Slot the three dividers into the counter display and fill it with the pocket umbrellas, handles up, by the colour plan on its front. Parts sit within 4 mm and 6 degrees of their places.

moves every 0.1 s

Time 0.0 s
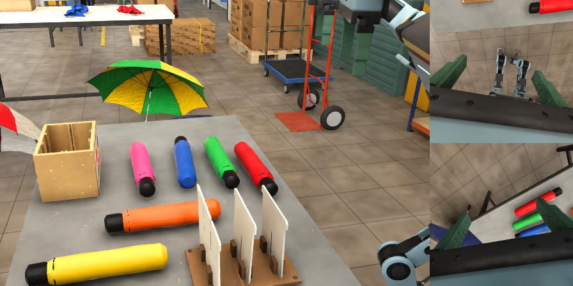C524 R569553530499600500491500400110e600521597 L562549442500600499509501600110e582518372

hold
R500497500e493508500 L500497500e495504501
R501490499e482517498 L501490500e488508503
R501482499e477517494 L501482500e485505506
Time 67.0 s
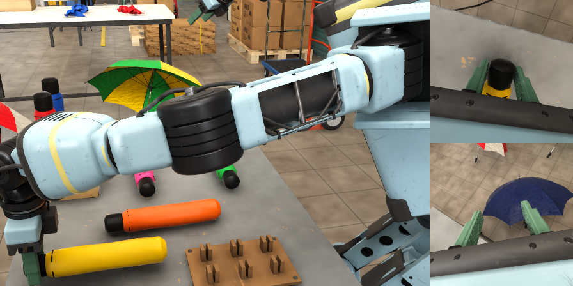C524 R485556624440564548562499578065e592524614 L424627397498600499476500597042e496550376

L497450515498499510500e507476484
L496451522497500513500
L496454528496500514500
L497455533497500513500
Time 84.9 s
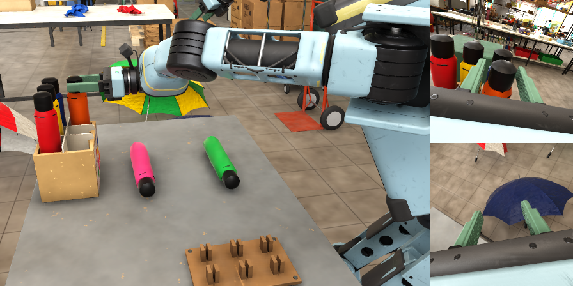C524 R485556624440564548562499578065e592524614 L411577501403500478478500597052e491543449

L500493500
L500486500
L500480500
L501477500499501499500e498482496
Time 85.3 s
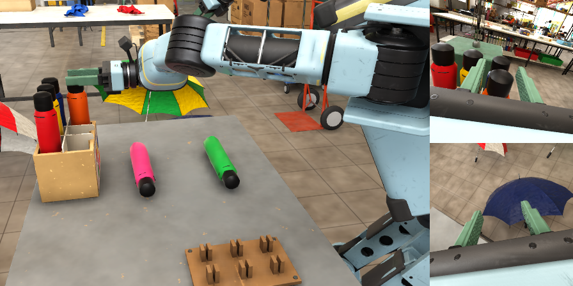C524 R485556624440564548562499578065e592524614 L411571501403500478478500597052e490540448

L505484500498504497500
L511494499496507494513
L518500499495510492500
L525502498494512490500
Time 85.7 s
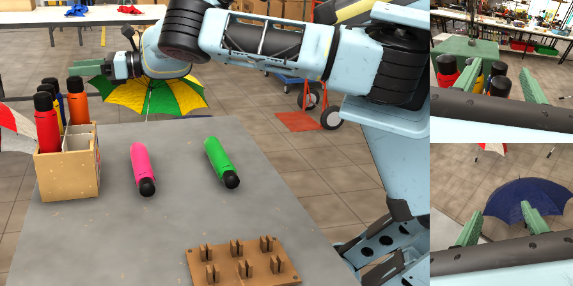C524 R485556624440564548562499578065e592524614 L416567501401507488488506599065e488532440

L530503497493513489500e496479470
L532503497493513489500e498478471
Re500500500 L533504497493513489500e500480473
L533503497493513489500e501483473
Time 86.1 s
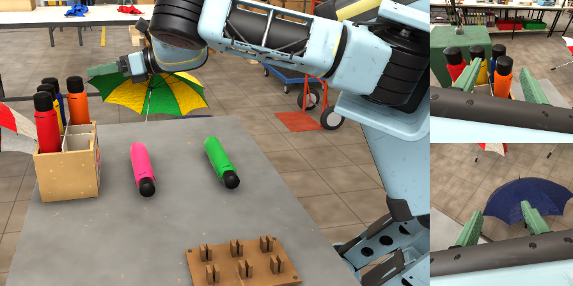C524 R485556624440564548562499578065e592524614 L430568500403523506510517598065e487522427

L534503496493513489500e502485475
L535503496493513488500e503485474
L534503496494513488500e504486476
L534505496494513489500e505486478
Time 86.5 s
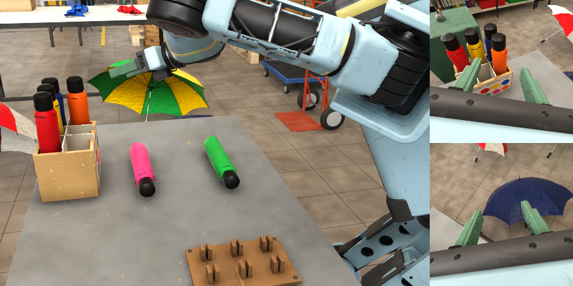C524 R485556624440564548562499578065e592524614 L446569498411540521533523592065e489516416

L535507496493513489500e505488480
L536510496493514488500e505491481
L535517496493514489500
L535525495493513489500
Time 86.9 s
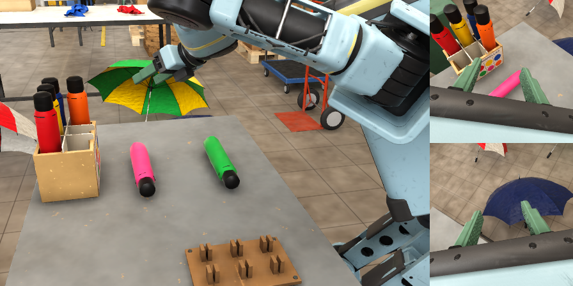C524 R485556624440564548562499578065e592524614 L461574496425557534555525580065e491512407

L535530495493513488500
L536531495493513488500e500503493
L536531494493513489500
L537531495493514489500
